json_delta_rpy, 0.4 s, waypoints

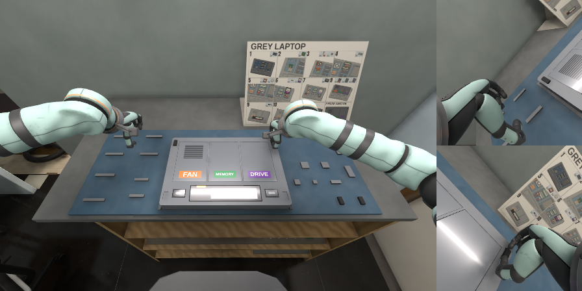R 552 -186 45, -7 0 -100, 100 0 -7, 11, tips 16 22 91, 14 54 92, 5 38 54. L 514 241 115, 0 0 -100, -100 3 0, 31, tips 13 -9 92, 13 -70 92, 5 -36 62. Base. Head 0 43. Camera 140 1 525, 64 0 -77, 0 -100 0

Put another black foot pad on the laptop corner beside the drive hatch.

{"right": {"position": {"x": 0.0, "y": -1.1, "z": -1.6}, "rotation": {"roll": -0.1, "pitch": 0.0, "yaw": 0.0}, "grip": 0.16, "thumb": {"thumb_x": 0.0, "thumb_y": -1.6, "thumb_z": 0.0}, "index": {"index_x": 0.0, "index_y": 1.5, "index_z": -0.2}, "middle": {"middle_x": 0.0, "middle_y": 0.0, "middle_z": -0.1}}, "left": {"position": {"x": 0.2, "y": -0.3, "z": 0.0}, "rotation": {"roll": 0.1, "pitch": 0.0, "yaw": 0.0}, "thumb": {"thumb_x": -0.1, "thumb_y": 0.2, "thumb_z": 0.0}, "index": {"index_x": 0.0, "index_y": -0.2, "index_z": 0.0}, "middle": {"middle_x": 0.0, "middle_y": 0.0, "middle_z": 0.1}}, "base": {"forward": 0.0, "left": -0.1, "turn_left": 0.0}}
